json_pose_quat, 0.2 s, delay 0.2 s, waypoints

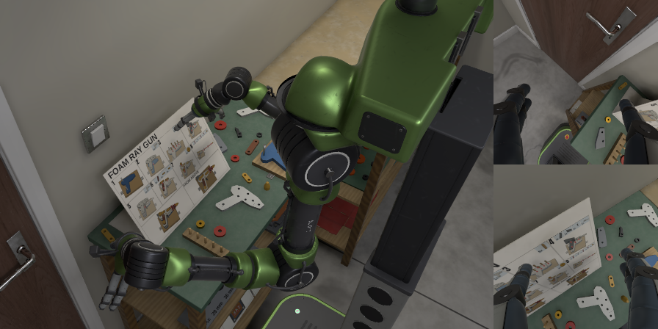R 590 -95 274, 44 -23 -87, -46 -89 0, 126, tips 0 -75 146, 12 74 147, -12 74 147. L 420 459 287, 45 21 -87, 61 -78 13, 126, tips 0 75 145, 12 -74 147, -12 -74 147. Base. Camera -132 779 1281, 36 -58 -73, -83 -55 3
{"right": {"position": [0.590, -0.095, 0.274], "rotation": [0.061, 0.939, -0.227, 0.251], "gripper": 0.126, "thumb": [0.000, -0.075, 0.146], "index": [0.012, 0.074, 0.147], "middle": [-0.012, 0.074, 0.147]}, "left": {"position": [0.420, 0.459, 0.287], "rotation": [0.022, -0.909, -0.329, -0.256], "gripper": 0.126, "thumb": [0.000, 0.075, 0.145], "index": [0.012, -0.074, 0.147], "middle": [-0.012, -0.074, 0.147]}, "base": [0.000, 0.000, 0.000]}

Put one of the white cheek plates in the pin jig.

{"right": {"position": [0.577, -0.092, 0.254], "rotation": [0.162, 0.926, -0.028, 0.341], "gripper": 0.106, "thumb": [0.000, -0.061, 0.145], "index": [0.012, 0.060, 0.146], "middle": [-0.012, 0.059, 0.147]}, "left": {"position": [0.421, 0.459, 0.287]}, "base": [0.001, 0.000, 0.000]}
